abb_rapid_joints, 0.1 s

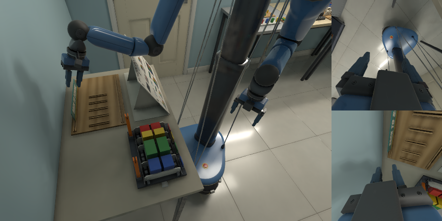R joints 24 17 102 8 -95 83, 573 -402 231, 43 -4 -90, -87 24 -42, 31. L joints 5 -49 144 0 -95 -5, 151 222 153, 0 0 -100, 0 -100 0, 94. Torso joints 845. Base. Camera 766 290 762, -50 -42 -76, -67 74 3
T_ROB_R: MoveAbsJ [24.1,16.7,102.2,8.1,-94.8,82.5], vmax, fine, tool0;
T_ROB_R: g_MoveTo 31.2;
T_ROB_L: MoveAbsJ [4.7,-48.9,144.5,-0.1,-95.5,-4.8], vmax, fine, tool0;
T_ROB_L: g_MoveTo 93.5;
Set_torso [845.0];
Set_base [0.0,0.0,0.0];

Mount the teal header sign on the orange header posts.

T_ROB_R: MoveAbsJ [30.3,23.3,87.3,12.9,-95.4,85.2], vmax, fine, tool0;
Set_base [-0.1,-0.1,0.0];
